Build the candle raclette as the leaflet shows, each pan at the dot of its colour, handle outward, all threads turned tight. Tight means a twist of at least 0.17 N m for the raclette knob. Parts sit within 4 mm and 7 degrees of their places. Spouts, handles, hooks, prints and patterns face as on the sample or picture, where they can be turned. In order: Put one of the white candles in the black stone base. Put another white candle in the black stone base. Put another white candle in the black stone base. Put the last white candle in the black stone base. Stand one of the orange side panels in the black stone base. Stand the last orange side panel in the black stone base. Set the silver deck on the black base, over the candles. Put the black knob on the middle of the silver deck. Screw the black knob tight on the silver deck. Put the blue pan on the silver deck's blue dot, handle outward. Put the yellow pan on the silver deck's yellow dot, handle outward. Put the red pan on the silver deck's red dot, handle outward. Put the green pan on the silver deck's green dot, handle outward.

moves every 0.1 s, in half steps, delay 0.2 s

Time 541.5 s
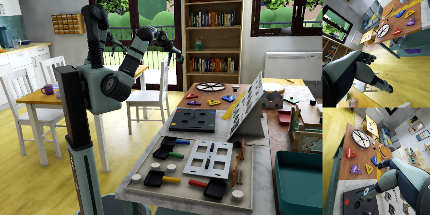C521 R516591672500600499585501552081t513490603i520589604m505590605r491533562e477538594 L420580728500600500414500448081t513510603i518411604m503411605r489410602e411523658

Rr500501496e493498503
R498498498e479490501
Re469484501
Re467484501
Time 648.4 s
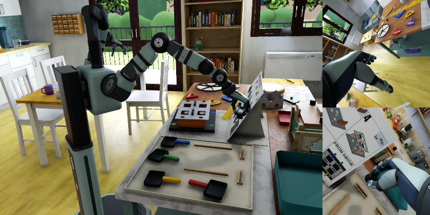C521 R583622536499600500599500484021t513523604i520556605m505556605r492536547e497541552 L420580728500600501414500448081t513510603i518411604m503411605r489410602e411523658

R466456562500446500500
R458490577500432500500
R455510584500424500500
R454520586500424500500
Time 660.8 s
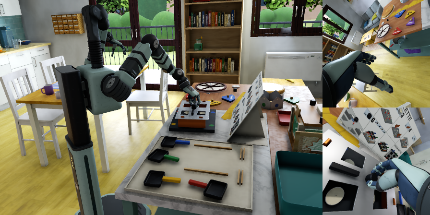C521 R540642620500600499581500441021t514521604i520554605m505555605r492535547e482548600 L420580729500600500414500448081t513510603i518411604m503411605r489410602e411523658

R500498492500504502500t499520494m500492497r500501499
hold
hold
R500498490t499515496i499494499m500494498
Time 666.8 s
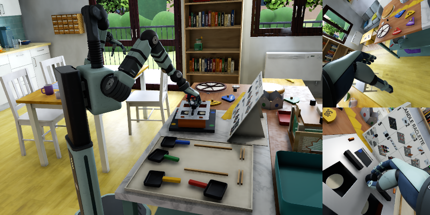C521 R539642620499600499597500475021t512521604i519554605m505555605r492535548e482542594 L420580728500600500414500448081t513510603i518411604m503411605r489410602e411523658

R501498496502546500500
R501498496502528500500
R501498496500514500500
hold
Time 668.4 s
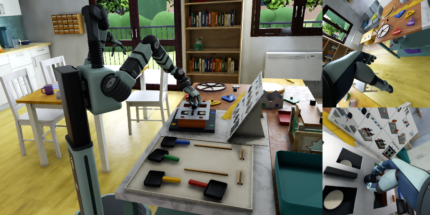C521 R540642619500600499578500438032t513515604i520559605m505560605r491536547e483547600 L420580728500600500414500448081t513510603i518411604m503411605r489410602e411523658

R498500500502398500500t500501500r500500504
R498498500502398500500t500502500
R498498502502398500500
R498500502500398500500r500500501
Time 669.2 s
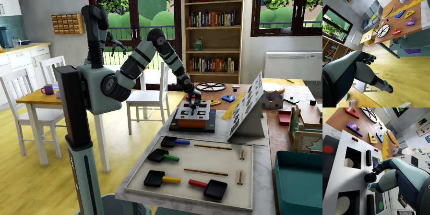C521 R539642619499600499570501572035t512515604i520563605m505563605r492534555e493539568 L420580728500600500414500448081t513510603i518411604m503411605r489410602e411523658

R496500499500396500500
R496500499500400500500
R497500497500406500500
R495498497500418500500
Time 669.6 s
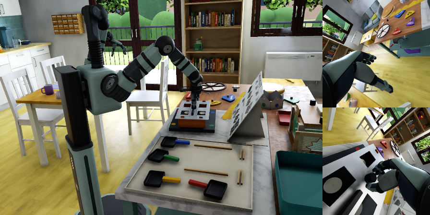C521 R539642620499600499499501600035t512515604i520563605m505563605r492534555e502547562 L420580728500600500414500448081t513510603i518411604m503411605r489410602e411523658

R495498497500434500500
R494498499500454500500
R496500499500472500500
R496498499500488500500
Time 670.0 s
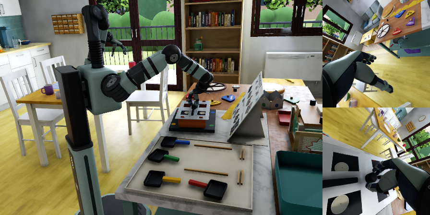C521 R539642620499600499445500584035t512515604i520563605m505563605r492534555e508558566 L420580728500600500414500448081t513510603i518411604m503411605r489410602e411523658

hold
hold
hold
R498500500t500503500i500497500m500497500
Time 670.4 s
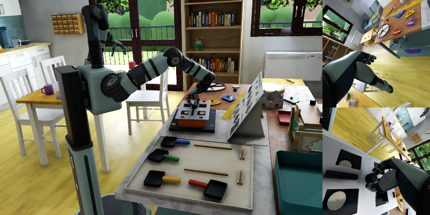C521 R539642620499600499431500572035t512515604i520563605m505563605r492534555e509560568 L420580728500600500414500448081t513510603i518411604m503411605r489410602e411523658

R498502498t500505500i500496500m500495500
Ri500496500
Rt500504500i500496500m500495500
Rt500504500i500496500m500495500
Rt500504500i500496500m501500500
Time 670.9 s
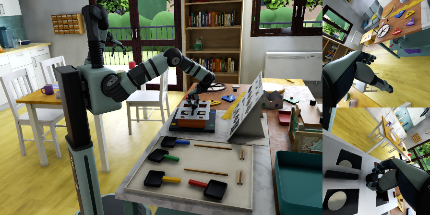C521 R539642620499600499431500572027t512519604i520559605m505559605r492534555e510560568 L420580728500600500414500448081t513510603i518411604m503411605r489410602e411523658

Rt500499500i500495500m500501500
R498500498500502500500t500504499i500499500m500497499
R498500500500518500500t501511497i499497499m500493498r500500498
R498498500500540500500t501515496i499495498m500492497
R498498500502566500500m500493498r500500497
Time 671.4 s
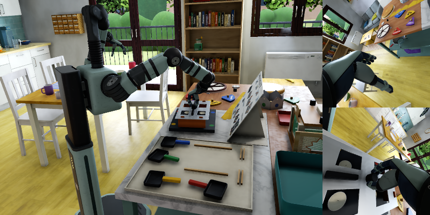C521 R539642620499600499433500574023t512521605i520556606m505558605r492534555e510560568 L420580728500600500414500448081t513510603i518411604m503411605r489410602e411523658

R498498500500588500500i499494499
R498498502500598500500r500500498
R500498502500600500500t502515496i499493498m499492497r500500498e467452484
R500498500500602500500t502517496i499493498m499491497r500500498
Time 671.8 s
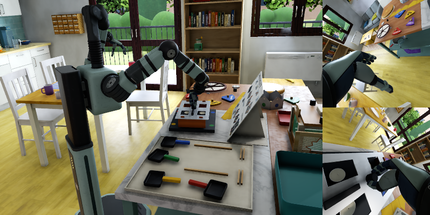C521 R539642620499600499472500596022t512522604i520556605m506557605r492534553e505551564 L420580728500600500414500448081t513510603i518411604m503411605r489410602e411523658

R500500500500602498500t502518494i499492497m499490496r500500498
R502498500498602498500r500500498
R502498500498602500500r500501498
R502498498500602500500t501512497i499494499m500493498r500501498
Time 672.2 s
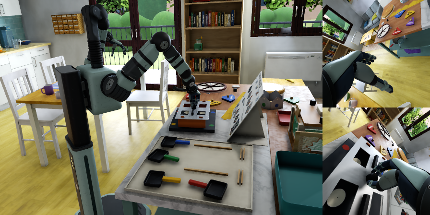C521 R538643620499600500555501584021t513523604i520556605m505557605r492534550e497541564 L420580728500600501414500448081t513510603i518411604m503411605r489410602e411523658

R502498498500602500500
R503498497500604500500r500501499
R503498497500604498500
R501500496500602498500
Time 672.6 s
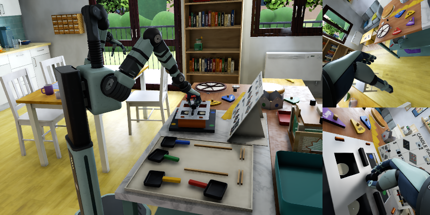C521 R539643620499600499597502522021t513522604i520555605m505557605r492535548e487537581 L420580728500600500414500448081t513510603i518411604m503411605r489410602e411523658

R501498494500596500500
R501498494500582500500
R499498496500566500500
R499498496500546500500
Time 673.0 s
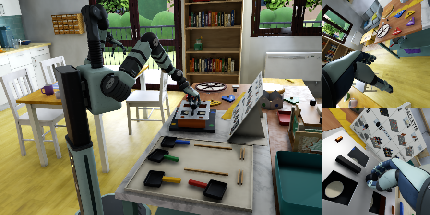C521 R539642620499600500587501451021t513522604i520555605m505556605r492536547e482544597 L420580728500600500414500448081t513510603i518411604m503411605r489410602e411523658

R499498496500528500500
R499498496500514500500
hold
hold
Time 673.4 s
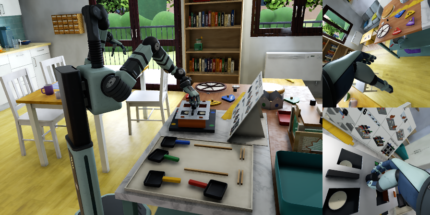C521 R539642620499600500568500427021t513522604i520555605m505556605r492536547e483550602 L420580728500600500414500448081t513510603i518411604m503411605r489410602e411523658

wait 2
R499498494
R501498494
Rt500515496i499494498m501494498r500501499
Rt500517495m501493497
Rt500519494i499493497m500492497
hold
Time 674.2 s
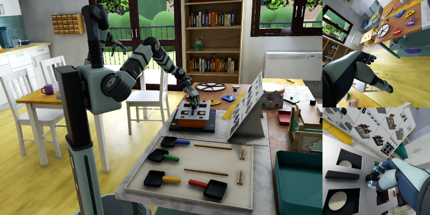C521 R540642620499600500568500426021t513522605i520555605m505556605r492536547e483550603 L420580728500600500414500448081t513510603i518411604m503411605r489410602e411523658

R502498492t500510498i499496499m500496499
R503496488t501500500i500500501m501500500
R503496486t500499500i500501500m500501500
Rm500502500
Rt499502499i500502500
R499498494t499503499i500502500m500502500
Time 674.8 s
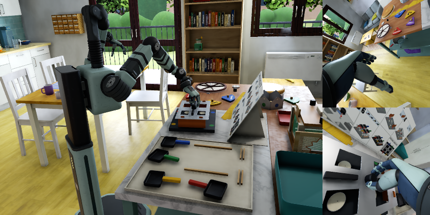C521 R540642619499600500568500426024t513518605i520555605m506556605r492537546e484550602 L420580729500600500414500448081t513510603i518411604m503411605r489410602e411523658

R499498494500490498500t499500499i500506500m500505500r500500501
R499498496500470498500t499500499i500507500m500506500r500499504
R501498496500446500500t498500499m500504500r500497505
R501498496500422500500t498501500r500498506
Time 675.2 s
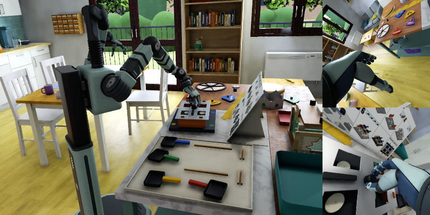C521 R540642619499600500568500427030t514515605i520557605m505558605r492537546e483549601 L420580728500600500414500448081t513510603i518411604m503411605r489410602e411523658

R500500498500406500500t498502500
R500500500502400500500t499503500r500500504
R500500502502398500500
R498498502500398500500t501501500
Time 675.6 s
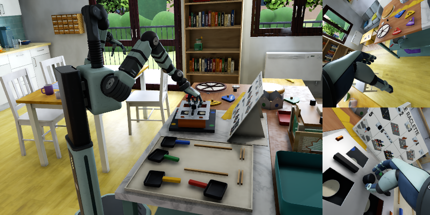C521 R540642618500600499597500475037t512514604i520563605m506563605r492534553e483541593 L420580728500600500414500448081t513510603i518411604m503411605r489410602e411523658

R498498500500398500500
R498498500502398500500
R498500500502396500500
R498500500500396500500
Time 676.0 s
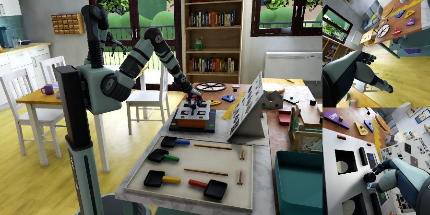C521 R540642619499600499587501549035t512516604i520563605m506563605r492534555e490537575 L420580728500600500414500448081t513510603i518411604m503411605r489410602e411523658

R496498501500396498500
R496498501500396498500
R496498499500398500500
R497500497500402500500
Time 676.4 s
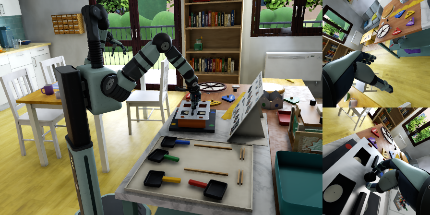C521 R540642619499600499537501593035t512516604i520563605m506563605r492534555e499543562 L420580728500600500414500448081t513510603i518411604m503411605r489410602e411523658

R495500497500412500500
R495500497500426500500
R494498499500444500500
R496498499500464500500
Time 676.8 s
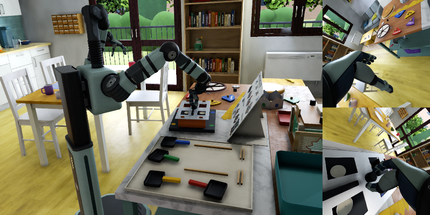C521 R539642619500600499456500590035t512516604i520563605m506563605r492534555e507554565 L420580728500600500414500448081t513510603i518411604m503411605r489410602e411523658

R496498499500480500500
hold
hold
hold
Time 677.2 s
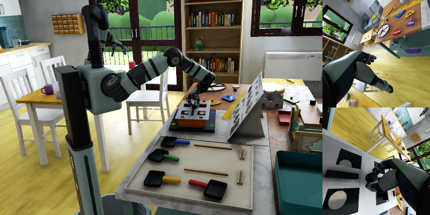C521 R539642619500600500431500572035t512516604i520563605m506563605r492534555e510560567 L420580728500600500414500448081t513510603i518411604m503411605r489410602e411523658

hold
hold
R496500501
hold
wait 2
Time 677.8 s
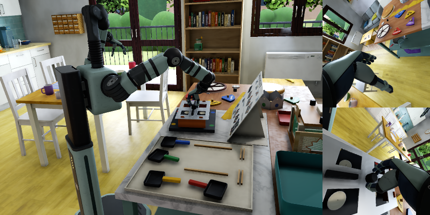C521 R539642620499600500431500572035t512516604i520563605m506563605r492534555e510560568 L420580728500600500414500448081t513510603i518411604m503411605r489410602e411523658

R498500500t500503500i500497500m500496500
Rt500505500i500496500m500495500
Rm500495500
Rt500504500i500496500m500495500
Rt500504500i500496500m500495500
Rt500499500i500496500m500497500
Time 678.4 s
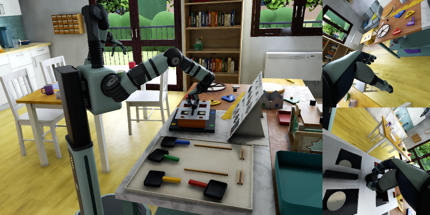C521 R539643620500600500431500572028t513519604i520560605m505559605r492534555e510561568 L420580728500600500414500448081t513510603i518411604m503411605r489410602e411523658

Ri500496500m500500499
R498500500500502500500t500504499i500499500m500497499
R498500498500518500500t501512498i499497499m500494498r500500499
R498500498500540500500t501515497i499495499m499492498r500500497
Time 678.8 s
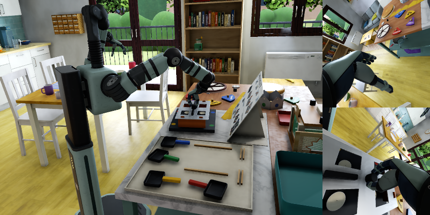C521 R539642620500600500431500572025t512519605i520556605m506557605r492534555e510561568 L420580728500600500414500448081t513510603i518411604m503411605r489410602e411523658

R498498500500568500500
R498498502500588500500i499494498m499492497
R498498502500598500500r500500498
R498500502500600500500t501515496i499494498m500492497r500500498e467454484
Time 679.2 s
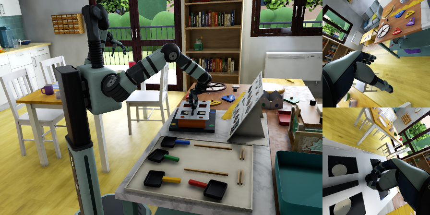C521 R539643620499600499455500589022t512521604i520556605m505555606r492534553e507554565 L420580728500600500414500448081t513510603i518411604m503411605r489410602e411523658

R500500500500602500500t502517495i499493498m500491496r500500498
R500498500500602500500t502519494m500490496r500500498
R500498500500602500500r500500498
R500500502500602498500i499492498r500501498
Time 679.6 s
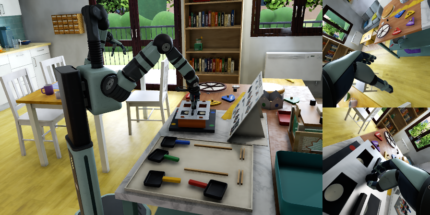C521 R539643620498600499538501592021t512522604i519555605m505555605r492534551e499543562 L420580728500600500414500448081t513510603i518411604m503411605r489410602e411523658

R500500502500602498500t501512497i500495499m500493498r500501498
R500498500500602500500t501514496i500494498m500492497
R500500500500602500500t501516495i499493498m500491496r500501499
R500500500500602500500t502518495i499492498m500489496
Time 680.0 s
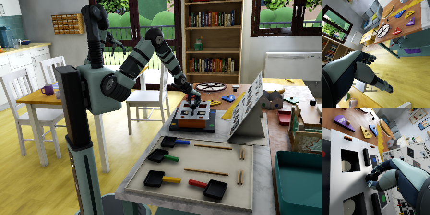C521 R539643620499600499592501540021t512522604i520555605m505555606r492535548e489538576 L420580728500600501414500448081t513510603i518411604m503411605r489410602e411523658

R500498500500602500500m500490496r500501499
R500498498500598500500
R500498500502584500500
R500498500502566500500
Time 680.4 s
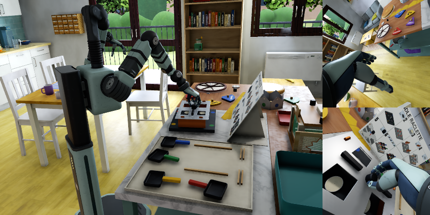C521 R539643620500600499597500475021t512521604i520555605m505555605r492536547e482542594 L420580728500600500414500448081t513510603i518411604m503411605r489410602e411523658

R498498500500546500500
R498498500500530500500
R500498500502514502500
R500498500502504502500
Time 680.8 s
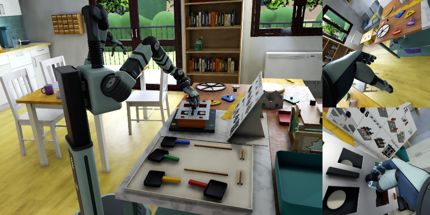C521 R539643620501600499571499429021t512522604i520555605m505555605r492536547e483549602 L420580728500600500414500448081t513510603i518411604m503411605r489410602e411523658

hold
hold
R501498494t502514496i499494498m500492497
R502496490t501505499i500498499m500497499
R502496490t499500500i500501500m500501500
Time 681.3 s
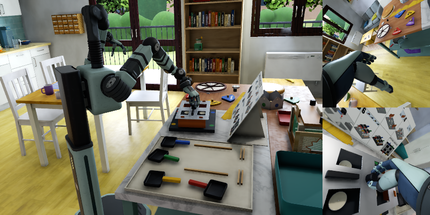C521 R539643620500600499568500426021t512522604i520555605m505555605r492536547e483551603 L420580728500600500414500448081t513510603i518411604m503411605r489410602e411523658

Rt500501500
Rt500501499i500502500m500502500
R499498494500498500500t500501499i500502500m500502500
R499498496500482500500t500500499i500504500m500504500
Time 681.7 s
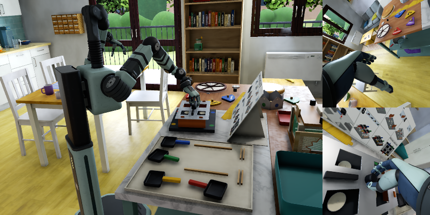C521 R540642619500600500568500427025t512518605i520555605m505556605r492536547e483550602 L420580728500600500414500448081t513510603i518411604m503411605r489410602e411523658

R499500496500460500500t500497500i500506501m500506500r500499502
R500500498500432500500i500506500r500499504
R500500498500412500500t500498500r500499504
R498498500502402500500t501500500r500499505
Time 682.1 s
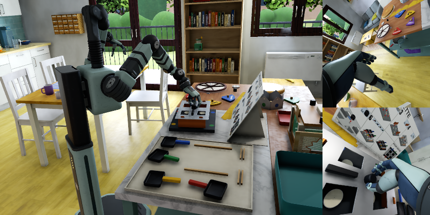C521 R540643619500600499582500443033t512515604i520560605m505561605r492536548e483547600 L420580728500600500414500448081t513510603i518411604m503411605r489410602e411523658

R498498502502400500500t501501500r500499504
R500500500502398500500r500499504
R500500500500398500500
R498500500500398500500
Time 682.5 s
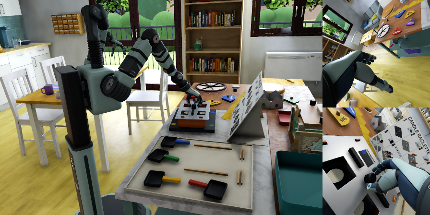C521 R540643619499600499599501513036t513515604i520563605m505563605r492534554e484539587 L420580728500600500414500448081t513510603i518411604m503411605r489410602e411523658

R498498500502398500500
R498498500502396500500
R498498500500396498500
R496498501500396498500
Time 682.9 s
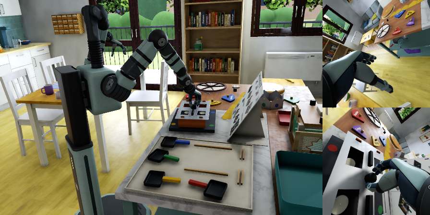C521 R539643620498600500562501578035t513515604i520563605m505563605r492534555e493539568 L420580728500600500414500448081t513510603i518411604m503411605r489410602e411523658

R496498501500398500500
R496500499500400500500
R495500497500404500500
R495498497500418500500
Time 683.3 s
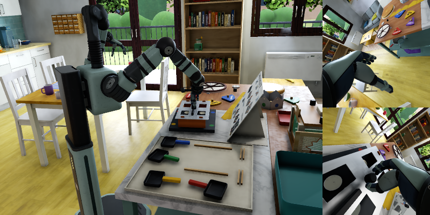C521 R539642620499600499490501599035t513515604i520563605m505563605r492534555e502547562 L420580728500600500414500448081t513510603i518411604m503411605r489410602e411523658

R495498497500436500500
R497500497500456500500
R496500499500472500500
R496498499500486500500
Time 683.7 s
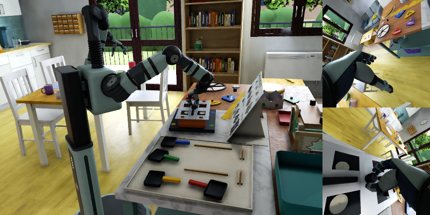C521 R539642620500600499438500578035t513515604i520563605m505563605r492534555e508558566 L420580728500600500414500448081t513510603i518411604m503411605r489410602e411523658

hold
hold
Rt500502500i500499501m500498500
R498502498t500505500i500496501m500495500
Ri500495500m500495500
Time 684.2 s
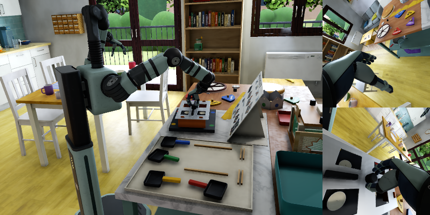C521 R539642620500600499431500572035t513515604i520563605m505563605r492534555e510561568 L420580728500600500414500448081t513510603i518411604m503411605r489410602e411523658

Rt500505500i500493500m500495500
R498498500t500504500i500493500m500494500
Rt500504500i500494500m500497500
Rt500501499i499498499
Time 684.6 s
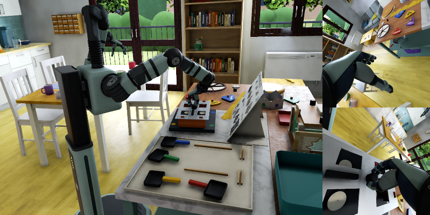C521 R539643620499600499431500572026t513520604i520558606m505558606r492534555e510561568 L420580728500600500414500448081t513510603i518411604m503411605r489410602e411523658

R498500498500502500500t500508498i499496498m500496498r500500499
R498500498500518500500t501515496i498493498m500493497r500500497
R498498500500540500500t502519494i499491497m500491496
R498498500500568500500t502518495
R498498500500588500500t502518495i499491498r500500498
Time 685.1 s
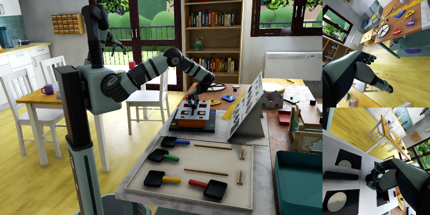C521 R539643620499600499435500576022t513521604i520555605m505556605r492534554e509560567 L420580728500600500414500448081t513510603i518411604m503411605r489410602e411523658

R498498502500598500500i498491498m499491497r500500498
R500498502500600500500r500500498
R500498502500602500500e466458498
R500498500500602498500r500500498
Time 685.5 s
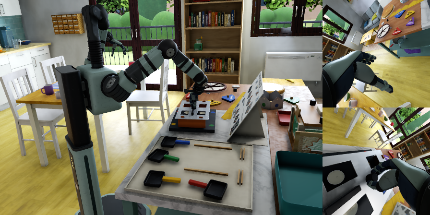C521 R539643620499600499491501600021t513522604i521554605m505556605r492534551e503548563 L420580728500600500414500448081t513510603i518411604m503411605r489410602e411523658

R500498500500602498500
R500498500500602500500
R500498500500602500500r500501498
R502498500500602500500
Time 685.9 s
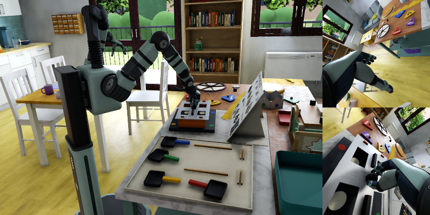C521 R539643620499600499563501578021t513522604i520554606m504556605r492534549e495540567 L420580728500600500414500448081t513510603i518411604m503411605r489410602e411523658

R500500498500602500500
R500498498500604500500
R500498498500602500500r500501500
R500498498500596498500
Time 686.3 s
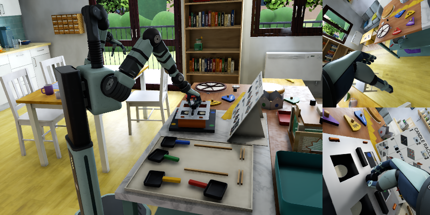C521 R539643620499600500599501513021t513522604i520554606m504556605r492535547e485539586 L420580728500600500414500448081t513510603i518411604m503411605r489410602e411523658

R500498498500582500500
R500498498500566500500
R500498498500546500500
R498498498500530500500
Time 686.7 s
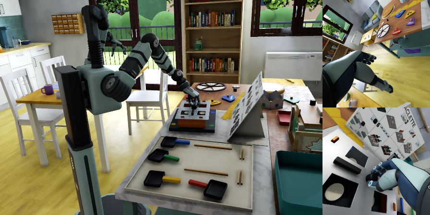C521 R539643620500600499584500446021t513522604i520554606m504556606r492536547e482546599 L420580728500600500414500448081t513510603i518411604m503411605r489410602e411523658

hold
R498498498502504500500
hold
hold
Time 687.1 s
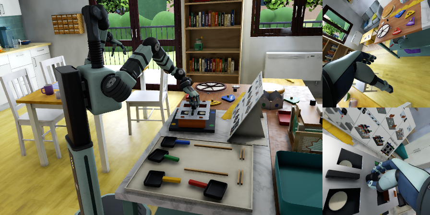C521 R539643620500600499568499427021t512522604i520555606m504556606r492536547e483551603 L420580728500600500414500448081t513510603i518411604m503411605r489410602e411523658

R502498492t501509498i499495499m500495498
R503496488t499500500i500499500m500499500
Rt500500499i500501500m500501500
Rt500501500m500502500
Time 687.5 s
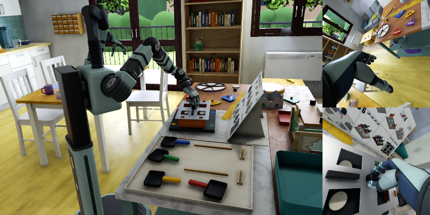C521 R540643620500600500568500427021t513521604i520554606m504556606r492536547e483551602 L420580728500600500414500448081t513510603i518411604m503411605r489410602e411523658

Rt500501500i500502500m500502500
R499498494500496500500t500501500i500502500m500502500
R499498496500480500500t500498499i500506500m500505500
R501498496500460500500t499497499i500507500m500506500r500499504
